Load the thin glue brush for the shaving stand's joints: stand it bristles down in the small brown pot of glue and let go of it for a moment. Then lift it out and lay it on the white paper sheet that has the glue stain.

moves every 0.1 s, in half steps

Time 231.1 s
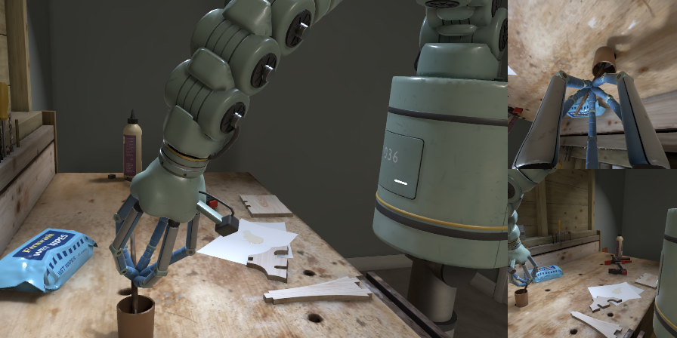C513 R464573392466590526407472476004t500491690i510497690m502503689r493510691l489496691e522466392

Rt500502499i495502498m499499499r505493497l508503497
Rt500507497i489504495m496494496r509488494l514504494
Ri488504495m495493496l515505493
Rt500503499i494502498m498498499r506491496l510503496
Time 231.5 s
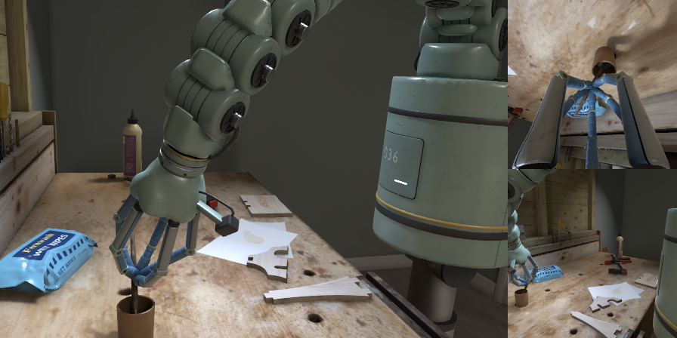C513 R464573392466590526407472476002t500492689i509497689m501501688r493510691l489496691e522466392

Rt500499501i499500500m501502502r504495498l506502498
hold
Rm501501501
Rt500502499i495502498m499499499r505493497l508503497
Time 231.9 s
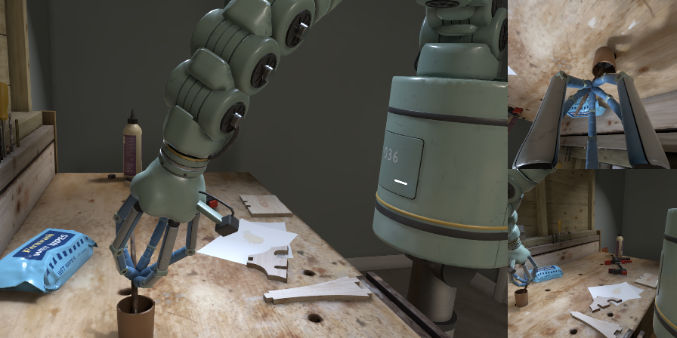C513 R464573392466590526407472476004t500491690i510497690m502503689r493510691l489496691e522466392

Rt500507497i489504495m496494496r509488494l514504494
Ri488504495m495493496r509487494l515505494
Rt500503499i494502497m499498499r506491496l510503496
Rt500499500i498501499m502502501r504495498l506502498
